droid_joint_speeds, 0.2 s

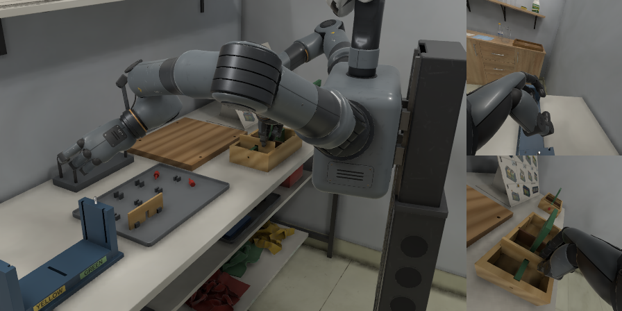R joints 72 95 -87 134 -113 104 -16, 344 -349 84, 13 -10 -99, -27 -96 6, 0, tips 17 37 123, 24 54 125, 6 54 125, -14 43 57. L joints 128 85 -124 115 -125 74 -18, 605 323 273, 76 -6 -64, -7 -100 1, 18, tips 17 -22 108, 26 -70 109, 6 -44 75, -13 -40 67. Torso joints 601. Base. Camera 14 1125 708, 26 -87 -41, -96 -29 1

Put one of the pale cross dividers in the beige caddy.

[-0.04, -0.06, -0.02, -0.03, -0.04, -0.02, 0.04, 1.00, 0.000, 0.000, 0.000, 0.000, 0.000, 0.000, 0.000, 0.000, 0.000, 0.000, 0.000, 0.000, 0.00, 0.00, 0.00, 0.00, 0.00, 0.00, 0.00, 0.81, 0.000, 0.000, 0.000, 0.000, 0.000, 0.000, 0.000, 0.000, 0.000, 0.000, 0.000, 0.000, 0.000, 0.000, 0.000, 0.00]
